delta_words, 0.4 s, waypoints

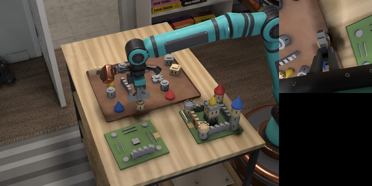R -41 1069 1206, 0 100 0, 19 0 -98, 13. Camera 1165, -2 66 75, 100 4 0

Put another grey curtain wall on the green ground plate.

R left 33 down 13 near 105 ccw 9 close 13
